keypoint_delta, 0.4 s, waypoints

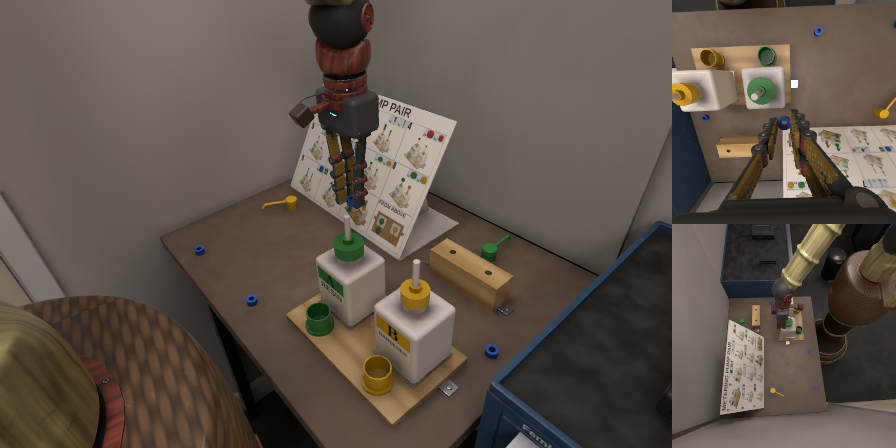R -2 394 621, 0 100 1, -63 -1 78, 19. Base. Camera 610, -5 59 80, 100 8 0

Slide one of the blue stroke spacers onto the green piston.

R493458444495500501501501494 B500500500
